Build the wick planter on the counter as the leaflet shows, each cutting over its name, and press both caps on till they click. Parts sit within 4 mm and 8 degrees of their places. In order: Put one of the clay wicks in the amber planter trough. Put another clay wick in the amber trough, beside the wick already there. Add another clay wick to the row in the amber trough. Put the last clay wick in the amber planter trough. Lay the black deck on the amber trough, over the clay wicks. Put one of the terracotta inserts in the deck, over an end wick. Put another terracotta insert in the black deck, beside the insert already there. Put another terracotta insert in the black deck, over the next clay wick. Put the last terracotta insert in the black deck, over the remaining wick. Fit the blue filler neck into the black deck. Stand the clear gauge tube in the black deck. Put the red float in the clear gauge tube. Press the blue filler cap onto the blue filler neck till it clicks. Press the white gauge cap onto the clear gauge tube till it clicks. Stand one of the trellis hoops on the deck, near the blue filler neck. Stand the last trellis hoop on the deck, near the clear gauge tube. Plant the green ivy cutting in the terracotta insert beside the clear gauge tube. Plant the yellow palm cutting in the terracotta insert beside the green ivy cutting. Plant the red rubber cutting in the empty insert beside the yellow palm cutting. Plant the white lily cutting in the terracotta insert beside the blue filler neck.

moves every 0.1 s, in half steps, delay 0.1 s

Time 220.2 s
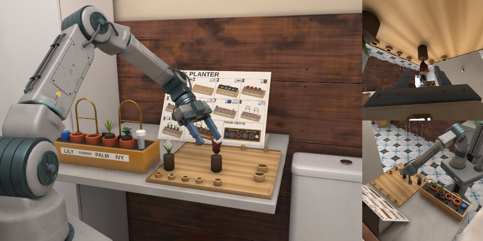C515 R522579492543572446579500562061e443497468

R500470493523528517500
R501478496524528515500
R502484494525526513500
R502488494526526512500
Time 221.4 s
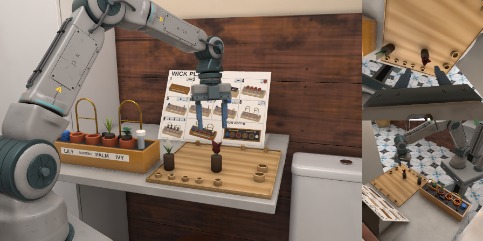C515 R524570489500599486600501507061e455485448

R507500498527526500500
R506498499528526499500
R507500498527526497500
R508506499527524497500
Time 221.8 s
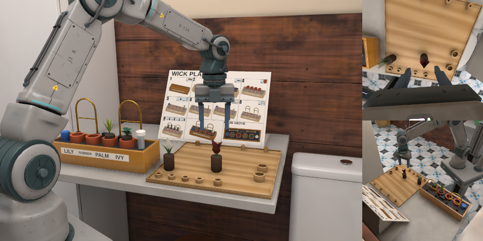C515 R525570489500600506599501488061e455481442

R507516498522522497500
R504524498518516496500
R502524501510508497500
R502520501
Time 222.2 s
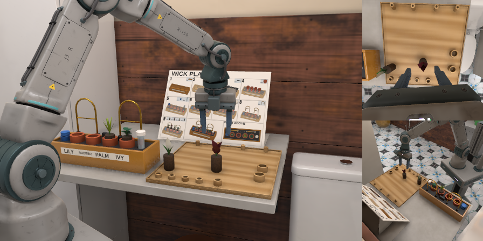C515 R526574489503598518597501476061e455479438

R500514500
R500508500
hold
hold
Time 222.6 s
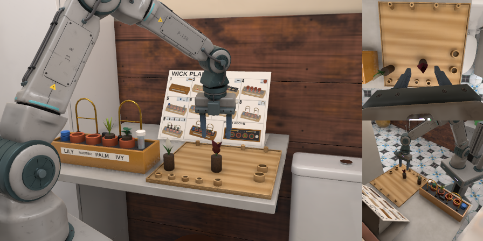C515 R526576489503598518597501476061e456480439

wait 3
R500518500
R500536500
R500550500
R500554500
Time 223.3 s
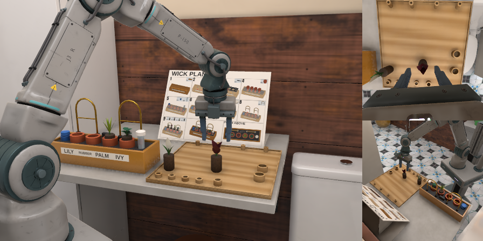C515 R526580489503598518597501476061e457482441

R500552500
R500548497
R501532498
R500520500
